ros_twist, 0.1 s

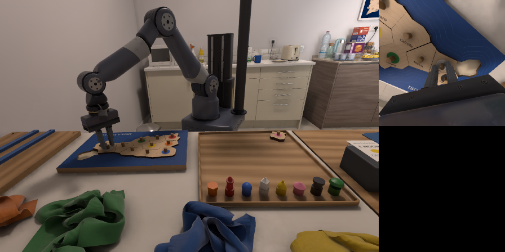R 564 -169 848, -1 0 -100, 98 -20 -1, 21. Base. Camera 944 394 1170, -80 -45 -40, -47 88 -4

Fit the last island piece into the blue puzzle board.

twist: {linear: {x: -0.043, y: 0.074, z: 0.064}, angular: {x: 0.00, y: 0.00, z: 0.00}}
gripper: {position: 0.030}
cmd_vel: {linear: {x: 0.000, y: 0.000}, angular: {z: 0.00}}
